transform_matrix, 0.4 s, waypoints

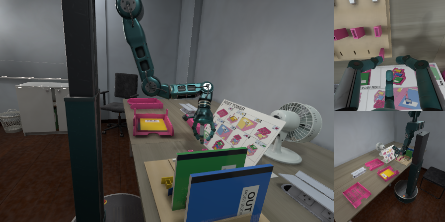R 425 -146 862, 11 1 -99, 54 84 6, 36, tips 0 -26 152, 23 13 152, -22 13 153. Base. Camera 29 -840 1211, 27 92 -27, 96 -26 7
matrix: -0.836 0.538 0.107 0.425 0.542 0.841 0.007 -0.146 -0.086 0.063 -0.994 0.862; gripper: 0.036; thumb: 0.000 -0.026 0.152; index: 0.023 0.013 0.152; middle: -0.022 0.013 0.153
base: 0.000 0.000 0.000

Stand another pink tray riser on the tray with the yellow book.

matrix: -0.877 0.481 0.006 0.433 0.481 0.877 -0.002 -0.171 -0.006 0.001 -1.000 0.840; thumb: 0.000 -0.027 0.152; middle: -0.022 0.013 0.152
